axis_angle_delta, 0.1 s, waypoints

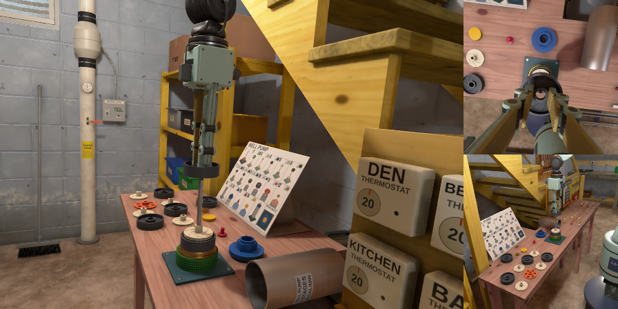R 176 -505 270, 0 0 -100, -100 0 0, 29. Camera -472 -287 386, 90 -41 -15, -40 -91 7

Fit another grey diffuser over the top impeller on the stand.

position: 0.0 0.1 -2.0; rotation: -0.70 -0.70 -0.11 0.3; gripper: 2.0
